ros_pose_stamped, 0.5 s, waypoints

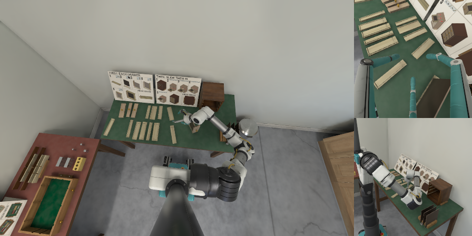R 476 45 138, 25 53 -81, 61 -74 -30, 86, tips 0 -50 200, 43 25 200, -43 25 199. Base. Camera 35 -2 1181, 40 5 -92, 12 -99 0
pose: {position: {x: 0.4764, y: 0.0454, z: 0.1380}, orientation: {x: -0.908, y: -0.284, z: -0.209, w: 0.228}}
gripper: {position: 0.0865}
thumb: {thumb_x: 0.0000, thumb_y: -0.0497, thumb_z: 0.1997}
index: {index_x: 0.0432, index_y: 0.0250, index_z: 0.1997}
middle: {middle_x: -0.0425, middle_y: 0.0249, middle_z: 0.1994}
base: {forward: 0.0000, left: 0.0000, turn_left: 0.000}

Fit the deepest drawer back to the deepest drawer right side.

pose: {position: {x: 0.5867, y: 0.0895, z: 0.0559}, orientation: {x: -0.993, y: -0.096, z: -0.048, w: 0.045}}
gripper: {position: 0.0866}
thumb: {thumb_x: 0.0000, thumb_y: -0.0502, thumb_z: 0.1997}
index: {index_x: 0.0439, index_y: 0.0251, index_z: 0.1996}
middle: {middle_x: -0.0427, middle_y: 0.0250, middle_z: 0.1994}
